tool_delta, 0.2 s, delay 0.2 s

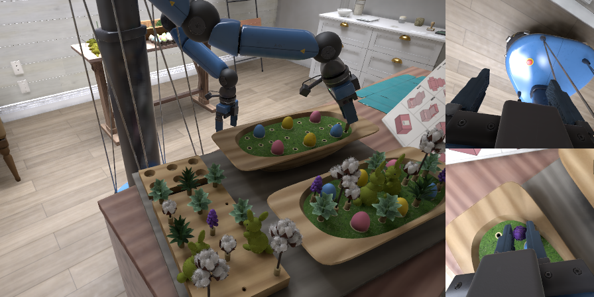R 374 403 765, 50 87 2, 2 0 -100, 23. L 30 657 1113, 0 100 0, -59 0 -81, 94. Base. Camera 1339, 1 57 82, 100 -2 0

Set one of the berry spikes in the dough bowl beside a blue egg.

R495500508500500500516 L500500500 B500500500
